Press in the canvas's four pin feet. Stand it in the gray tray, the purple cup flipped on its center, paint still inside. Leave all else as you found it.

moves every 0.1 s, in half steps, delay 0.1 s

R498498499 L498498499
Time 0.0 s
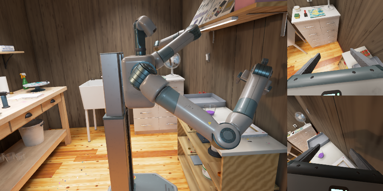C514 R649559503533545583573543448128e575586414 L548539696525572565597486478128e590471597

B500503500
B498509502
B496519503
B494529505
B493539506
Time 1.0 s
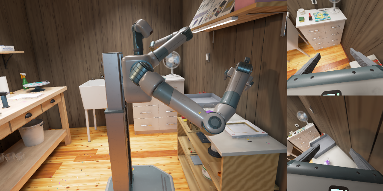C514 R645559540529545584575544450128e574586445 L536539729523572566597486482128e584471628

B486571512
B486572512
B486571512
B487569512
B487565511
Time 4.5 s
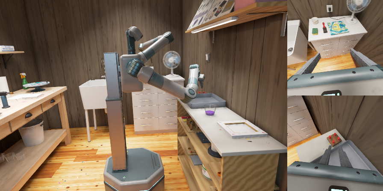C514 R631594676538575554578505438032e575583569 L505539807517572568599486490128e560471714

R517552555491502497500
R515532530
R510518514
R503506503
hold
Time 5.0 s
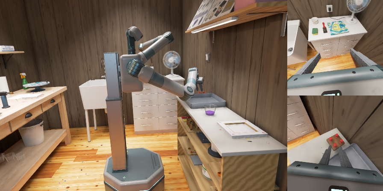C514 R635603686539578549578500437032e575582581 L505539807517572568598486490128e560471713

hold
hold
hold
hold
R497496497
hold
R497496497
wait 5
R502502501
R504508506
R512522515
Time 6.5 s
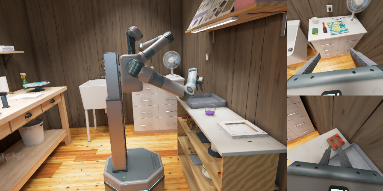C514 R635604686539578549578500437032e574582581 L505539807517572568599486490128e560471713

R517534525
R522544529
R523544531
R519534524501500498500
R511522517
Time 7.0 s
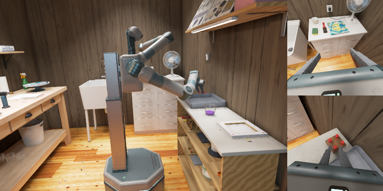C514 R639611691539578549578500437032e573582586 L505539807517572568599486490128e560471713

hold
R502502501
hold
R499496497500500500468
hold
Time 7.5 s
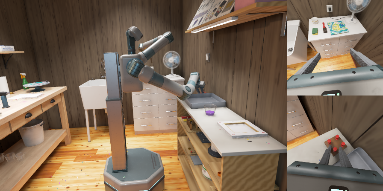C514 R641614693540578549578500437032e573582588 L505539807517572568598486490128e560471713

hold
hold
hold
R498498499
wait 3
R499486497
R499470497
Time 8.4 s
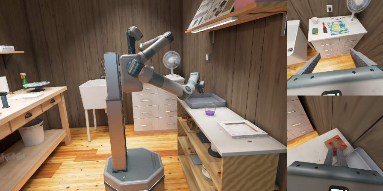C514 R641614693540578549578500437015e573582588 L505539807517572568599486490128e560471713

R499444491
R498428480500504500500
R500430449500508500500e514486471
R503446417500514500500
R507472386500518500500
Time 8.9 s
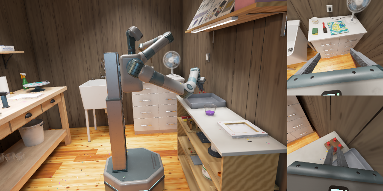C514 R641603689541578548576500435015e575578587 L505539807517572568598486490128e560471713

R508488372500520500500
R508496365500522500500
R508498365500522500500
R508498365499522502500
R507498367499522502500e485522413
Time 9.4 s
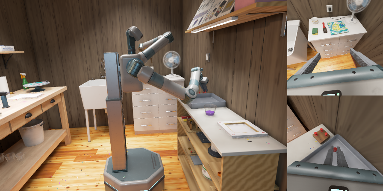C514 R642600662548577541565500424015e575583567 L505539807517572568599486490128e560471714

R508500365500522500500
R508500365500522500500
R508498365498522499500
R508498365499522502500
R508498365500522500500
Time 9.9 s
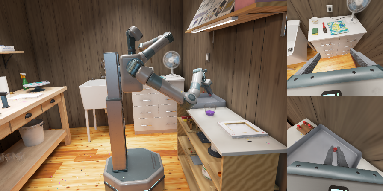C514 R644600633554577533552500415015e571587547 L505539807517572568598486490128e560471714

R508500365500522500500
R506498365498522499500
R506498365498522499500
R508498365500522500500
R507498367500522500500e462500426
